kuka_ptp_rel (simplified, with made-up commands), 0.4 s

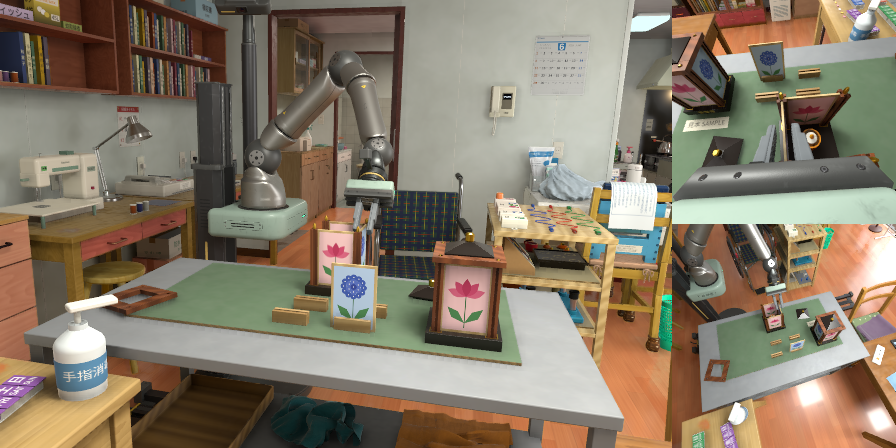R joints 1 41 -43 108 -39 19 96, 451 -432 152, -1 -71 -70, -100 1 0, 21. Torso joints 446. Base. Camera 660 -1552 395, -23 95 -20, 97 24 2

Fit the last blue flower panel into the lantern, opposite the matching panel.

PTP_REL {A1 -0.83, A2 -2.72, A3 -1.03, A4 2.28, A5 -2.66, A6 -3.44, A7 -2.42}
GRIP(23.1)
